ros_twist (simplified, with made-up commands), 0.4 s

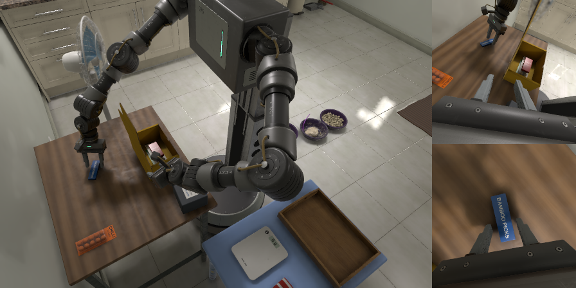R 665 -93 803, 21 29 -93, 88 -47 5, 52. L 470 202 992, 22 -73 -64, -96 -29 0, 45. Base. Camera 598 781 1827, -35 -53 -77, -86 51 4

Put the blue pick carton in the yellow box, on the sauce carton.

right_twist: {linear: {x: 0.004, y: 0.004, z: -0.005}, angular: {x: 0.00, y: 0.01, z: 0.01}}
right_gripper: {position: 0.046}
left_twist: {linear: {x: 0.000, y: 0.000, z: 0.000}, angular: {x: 0.00, y: 0.00, z: 0.00}}
left_gripper: {position: 0.045}
cmd_vel: {linear: {x: 0.000, y: 0.000}, angular: {z: 0.000}}
